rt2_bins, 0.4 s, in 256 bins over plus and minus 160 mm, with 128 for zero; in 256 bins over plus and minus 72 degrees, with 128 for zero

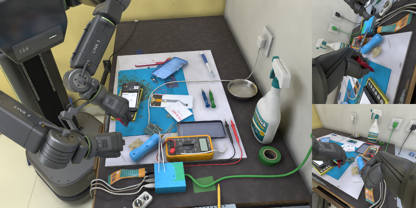R 618 -86 114, -44 37 -81, 64 77 0, 0, tips 18 36 68, 15 37 103, 5 36 63, -8 34 55, -18 32 50. L 544 9 69, -10 33 -94, -96 -27 0, 4, tips 13 -32 103, 20 -52 106, 5 -46 103, -9 -36 47, -19 -35 43. Camera 1048 -332 707, -51 51 -69, 73 68 -5

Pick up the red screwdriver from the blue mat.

0 128 128 128 128 128 128 255 128 128 128 128 128 128 128 128 128 128 128 128 128 128 128 128 128 137 128 128 128 255 128 128 128 128 128 128 128 128 128 128 128 128 128 128 128
